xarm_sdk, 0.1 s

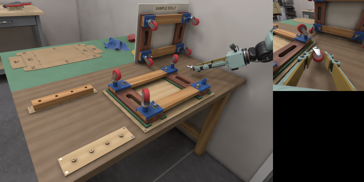R 867 -531 869, 79 36 -50, 38 -92 -7, 48. Base. Camera 358 417 1297, 64 -55 -54, -62 -79 7
arm.set_servo_cartesian([866.7, -531.1, 869.4, -171.7, -59.5, 15.0])
arm.set_gripper_position(229)
base.move(0.0, 0.0, 0.0)

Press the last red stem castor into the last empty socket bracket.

arm.set_servo_cartesian([865.1, -528.7, 926.4, -172.1, -57.7, 15.9])
arm.set_gripper_position(182)
